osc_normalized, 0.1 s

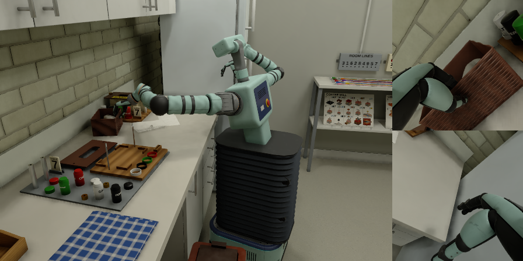R 327 -392 193, 0 0 -100, 100 0 0, 81, tips 13 -10 103, 18 89 104, 3 90 105. L 679 335 78, 25 15 -96, -83 -48 -29, 0, tips 13 -35 103, 18 -44 105, 5 -45 105. Base. Camera -430 1541 640, 43 -82 -38, -89 -46 -1

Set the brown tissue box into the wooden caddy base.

[0.000, 0.000, 0.000, 0.000, 0.000, 0.000, -1.00, 0.000, 0.000, 0.000, 0.000, 0.000, 0.000, 0.000, 0.000, 0.000, 0.000, 0.000, 0.000, 0.000, 0.000, 0.000, 1.00, 0.000, 0.000, 0.000, 0.000, 0.000, 0.000, -0.002, 0.007, -0.003, 0.000, 0.000, 0.000]
